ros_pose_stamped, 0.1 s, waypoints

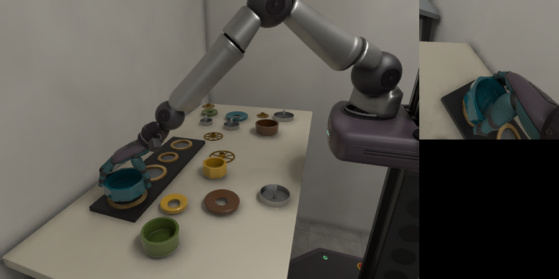R 664 341 64, 12 6 -99, 89 44 14, 96, tips 16 -12 122, 22 114 119, 4 111 124, -12 111 119, -28 104 103. Base. Camera 191 835 490, 36 -83 -42, -93 -38 -5
pose: {position: {x: 0.6637, y: 0.3407, z: 0.0639}, orientation: {x: 0.525, y: 0.848, z: 0.058, w: 0.036}}
gripper: {position: 0.0960}
thumb: {thumb_x: 0.0156, thumb_y: -0.0119, thumb_z: 0.1220}
index: {index_x: 0.0215, index_y: 0.1141, index_z: 0.1190}
middle: {middle_x: 0.0043, middle_y: 0.1106, middle_z: 0.1244}
ring: {ring_x: -0.0122, ring_y: 0.1114, ring_z: 0.1192}
little: {little_x: -0.0281, little_y: 0.1036, little_z: 0.1026}
base: {forward: 0.0000, left: 0.0000, turn_left: 0.000}

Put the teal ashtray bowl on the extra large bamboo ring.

pose: {position: {x: 0.6715, y: 0.3374, z: 0.0559}, orientation: {x: 0.525, y: 0.848, z: 0.060, w: 0.039}}
gripper: {position: 0.0948}
thumb: {thumb_x: 0.0111, thumb_y: 0.0046, thumb_z: 0.1241}
index: {index_x: 0.0215, index_y: 0.0925, index_z: 0.1249}
middle: {middle_x: 0.0051, middle_y: 0.0927, middle_z: 0.1263}
ring: {ring_x: -0.0120, ring_y: 0.1009, ring_z: 0.1222}
little: {little_x: -0.0280, little_y: 0.1045, little_z: 0.1019}
base: {forward: 0.0001, left: -0.0009, turn_left: 0.000}
